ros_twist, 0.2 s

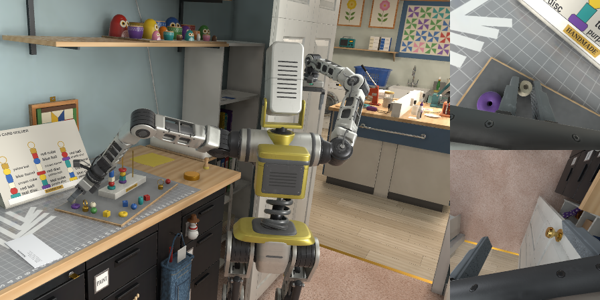R 471 -172 394, 0 0 -100, 0 100 0, 110. L 73 789 32, 2 67 -74, 100 -3 0, 20. Base. Camera -1425 215 719, 96 -1 -29, 1 -100 7

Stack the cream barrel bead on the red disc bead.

right_twist: {linear: {x: 0.000, y: 0.000, z: 0.000}, angular: {x: 0.00, y: 0.00, z: 0.00}}
right_gripper: {position: 0.110}
left_twist: {linear: {x: 0.031, y: -0.010, z: 0.106}, angular: {x: 0.00, y: 0.00, z: -0.07}}
left_gripper: {position: 0.000}
cmd_vel: {linear: {x: 0.000, y: 0.000}, angular: {z: 0.00}}
